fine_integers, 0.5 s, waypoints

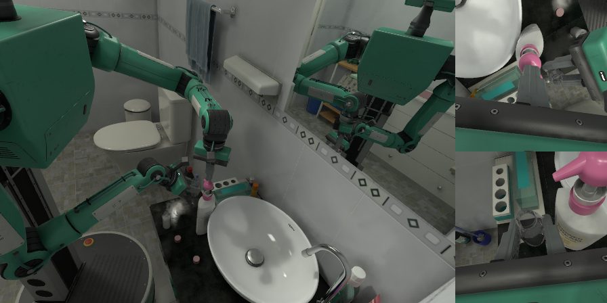R 467 101 178, 67 36 -65, 44 -90 -4, 30. L 513 48 286, -2 -7 -100, -96 26 1, 0. Base. Camera 487 -559 852, 10 80 -60, 99 -3 13
46677,10073,17808,-26038,-5725,-11840,2971,51300,4850,28598,18712,-24470,605,0,0,0,0

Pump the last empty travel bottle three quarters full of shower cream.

47447,10170,17931,-24767,-4383,-11168,2496,51359,4813,27209,18719,-24472,615,0,2,0,-4
